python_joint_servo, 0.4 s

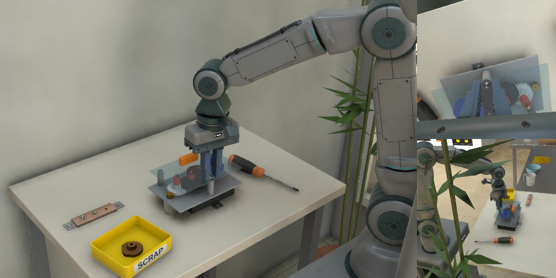R joints -30 7 4 115 0 59 -138, 390 225 947, 0 0 -100, 13 99 0, 15. Torso joints 397. Camera -422 875 1617, 68 -54 -49, -61 -79 2
arm.servo_j([-0.526, 0.116, 0.077, 2.005, -0.007, 1.023, -2.408])
arm.gripper.move(0.015)
torso.move(0.397)

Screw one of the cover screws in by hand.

arm.servo_j([-0.549, 0.118, 0.056, 2.003, -0.006, 1.024, -2.033])
arm.gripper.move(0.000)
